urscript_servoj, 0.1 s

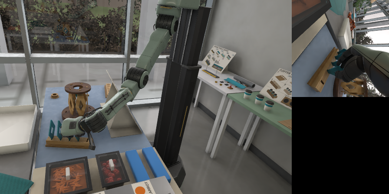R joints -31 47 34 -54 -95 47, 678 150 853, -33 -61 -72, 88 -48 1, 19, tips 20 37 148, 30 75 149, 8 75 150, -13 49 80. Torso joints 658. Base. Camera 869 970 1486, -53 -73 -44, -84 54 11
servoj([-0.5424, 0.8196, 0.5874, -0.9357, -1.6519, 0.8222])
rq_move(214)
set_thumb([0.020, 0.037, 0.148])
set_index([0.030, 0.075, 0.149])
set_middle([0.008, 0.075, 0.150])
set_ring([-0.013, 0.049, 0.080])
set_torso([0.658])
set_base([0.000, 0.000, 0.0000])

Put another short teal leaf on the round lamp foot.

servoj([-0.5416, 0.8111, 0.5978, -0.9363, -1.6522, 0.8201])
rq_move(213)
set_middle([0.009, 0.076, 0.150])
set_base([0.000, 0.000, 0.0001])
